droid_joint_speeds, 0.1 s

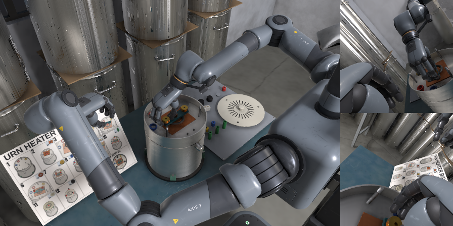R joints 93 37 -81 108 87 -46 16, 477 162 263, 0 -1 -100, 22 98 -1, 28, tips 16 24 123, 25 69 124, 6 68 124, -13 41 61. L joints 26 63 17 92 116 -99 -47, 523 367 373, 10 -33 -94, -26 90 -35, 20, tips 17 -29 123, 25 -65 125, 6 -65 124, -14 -66 121. Torso joints 619. Base. Camera -51 624 991, 52 -48 -70, -67 -74 0

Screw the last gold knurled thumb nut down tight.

[-0.73, -0.53, 0.99, -0.81, 0.80, -1.15, -2.56, 0.70, 0.000, 0.000, 0.000, 0.000, 0.000, 0.000, 0.000, 0.000, 0.000, 0.000, 0.000, 0.000, -0.03, -0.01, 0.00, 0.00, -0.01, 0.01, -0.03, 0.79, 0.000, 0.000, 0.000, 0.000, 0.000, 0.000, 0.000, 0.000, 0.000, 0.000, 0.000, 0.000, 0.014, 0.000, 0.000, -0.01]
